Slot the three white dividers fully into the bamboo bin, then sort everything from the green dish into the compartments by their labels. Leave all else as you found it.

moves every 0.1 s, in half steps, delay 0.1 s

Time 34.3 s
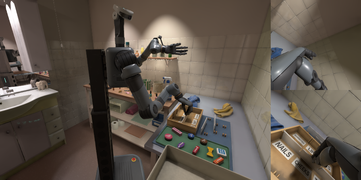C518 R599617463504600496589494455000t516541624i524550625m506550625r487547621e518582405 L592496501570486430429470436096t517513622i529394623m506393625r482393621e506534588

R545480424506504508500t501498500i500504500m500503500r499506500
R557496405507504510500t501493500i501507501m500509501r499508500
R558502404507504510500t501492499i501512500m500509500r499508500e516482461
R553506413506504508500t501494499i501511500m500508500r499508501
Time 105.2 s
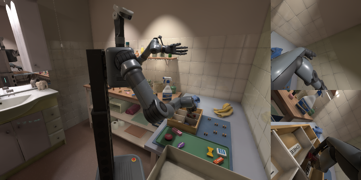C518 R610623462539592507540477589006t517530623i525559625m506545563r486543556e521567374 L592496501570486430429470436096t517513622i529394623m506393625r482393621e506534588

R499528498
R500520500t503511497i499489496
R498510501t501504499i500496499
Rt500499500i500501500
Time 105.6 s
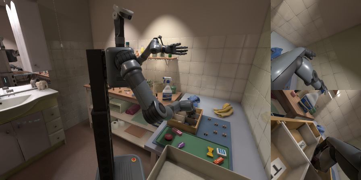C518 R610629462539592507540477589006t517530623i525559625m506545563r486543556e520569377 L592496501570486430429470436096t517513622i529394623m506393625r482393621e506534588

Rt500499500i500501500
Rt500498500i500502500
Rt500498500i500502500
Rt500497500i500503500
hold
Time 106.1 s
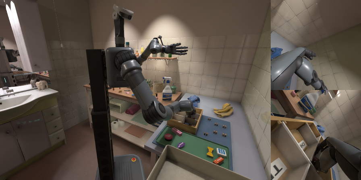C518 R610629462539592507540477588010t516527623i525562625m506545563r486543556e520569377 L592496501570486430429470436096t517513622i529394623m506393625r482393621e506534588

hold
Rt501499500
Rt501499500
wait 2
R500474500
R500444500499502498500
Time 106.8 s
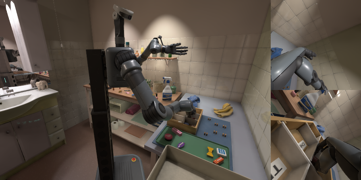C518 R610629462539592506540477589013t517525623i525564625m506545563r486543556e520569377 L592496501570486430429470436096t517513622i529394623m506393625r482393621e506534588

R500428503497512500500t500501500i500502499m500499504r500499504
R496428501496522501500t500502501i500502500m500498507r500499505
R489442496494530499500t500502500m500498507r500499505
R480462487493536498500t500497500i501505500m500500506r500499505
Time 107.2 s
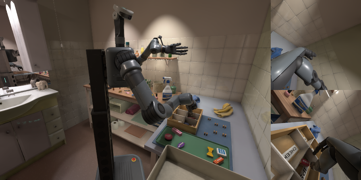C518 R610616462539592502547478585013t517526623i525565625m506544567r487542560e519569376 L592496501570486430429470436096t517513622i529394623m506393625r482393621e506534588

R464482472492540496500t500491500i501510500m500501505r500499505
R448494457492540496500t500486500i501514500r500499504
R443500450493540498500t500484500i502515500m500500502
R441506451493538498500t500489500
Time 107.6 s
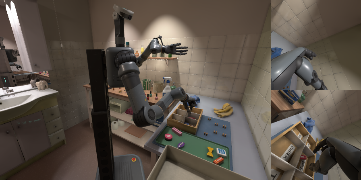C518 R601610454539591484571481568028t517516624i526577625m506544574r487540566e503578380 L592496501570486430429470436096t517513622i529394623m506393625r482393621e506534588

R443510453492538499500
R445510453492538499500e440514513
R445510453492540499500e444510512
R444510455492540499500
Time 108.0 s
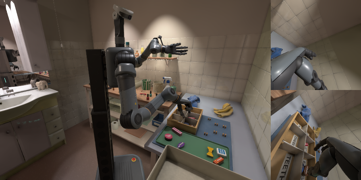C518 R589612443533589469587483546040t517508624i527585625m506544575r487540566e489582382 L592496501570486430429470436096t517513622i529394623m506393625r482393621e506534588

R444510455492538499500
R444510455492538499500
R445510453492538499500
R447510455492538499500
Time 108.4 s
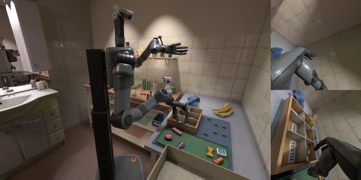C518 R577613432523587456597484519040t517508624i527585625m506544575r487540566e478583385 L592496501570486430429470436096t517513622i529394623m506393625r482393621e506534588

R445510453492538499500
R445510453492538499500
R446510451492540499500e467498512
R445512449492540499500
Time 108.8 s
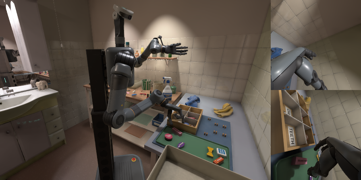C518 R566615423513584448598483496040t517508624i527585625m506544575r487540566e471582388 L592496501570486430429470436096t517513622i529394623m506393625r482393621e506534588

R446514451492538499500
R450518453492538499500
R464522465494534499500
R478524481494528499500
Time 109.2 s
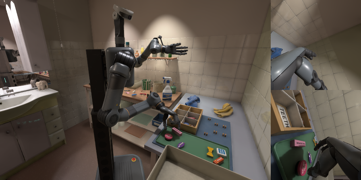C518 R553618411496581442592480466040t517508624i527585625m506544575r487540566e462582392 L592496501570486430429470436096t517513622i529394623m506393625r482393621e506534588

R491520492494520499500
R499514498497514500500
hold
R500502500
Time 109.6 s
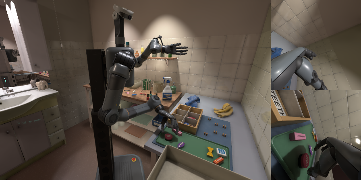C518 R551622409488580441586479454040t517508624i527585625m506544575r487540566e463583396 L592496501570486430429470436096t517513622i529394623m506393625r482393621e506534588

R499500498500500500500
hold
R500500500
hold
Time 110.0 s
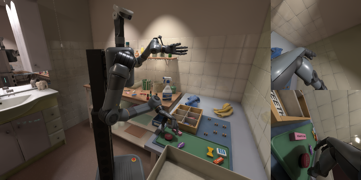C518 R551622409488580441586479454040t517508624i527585625m506544575r487540566e463583396 L592496501570486430429470436096t517513622i529394623m506393625r482393621e506534588

R500502500
R500512500
R499522498498502501500
R499526498
R499526498
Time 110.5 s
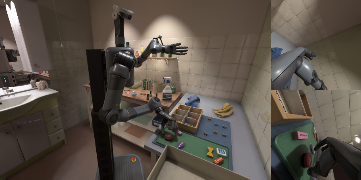C518 R551626409487579440586479453040t517508624i527585625m506544575r487540566e464583396 L592496501570486430429470436096t517513622i529394623m506393625r482393621e506534588

R500522500
R500516500
R500510500
hold
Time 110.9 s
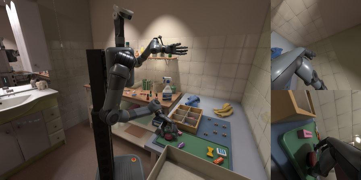C518 R551629409487579440586479453040t516508623i527585625m506544575r487540566e464584397 L592496501570486430429470436096t517513622i529394623m506393625r482393621e506534588

hold
Rt502504500i500497500
Rt501506500i499495500
hold
Ri499495500
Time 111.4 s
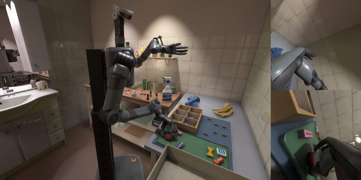C518 R551629409487579440586479453034t516512623i527581625m506544575r487540566e464584397 L592496501570486430429470436096t517513622i529394623m506393625r482393621e506534588

Ri499495500
Rt501502500i499495500
Rt501503500i499495500
Rt501504500i500495500
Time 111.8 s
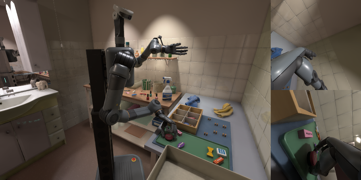C518 R551629409487579440586479453030t516514623i526576625m506544575r487540566e464584397 L592496501570486430429470436096t517513622i529394623m506393625r482393621e506534588

Rt501501500i500499500
Rt501507500i499494499m500500499r500500499
Rt501513499i499488498m500500497r500500497
Rt502516498i499485497
R500496500m500500497r500500497
R500474500t503518497i499483496m500500497r500500497
R500450500m500500497e498496491
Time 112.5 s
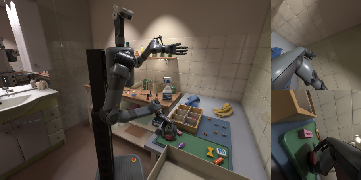C518 R551629409487579440586479453026t515516624i526573625m506544571r487540563e464583397 L592496501570486430429470436096t517513622i529394623m506393625r482393621e506534588

R500428500503492500500m500500497r500500497e493492480
R502418506506484501500e490490477
R516432528508476501500m500500497r500501497e504498485
R535454551510472500500
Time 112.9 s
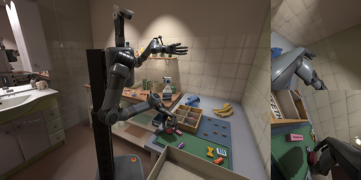C518 R552613410492581442590480460026t515516623i526573625m506544568r487540559e463582393 L592496501570486430429470436096t517513622i529394623m506393625r482393621e506534588

R551476569510470500500
R558488581508472501500t503517497m500501497r500501499
R561496585508472501500
R559496583509470498500
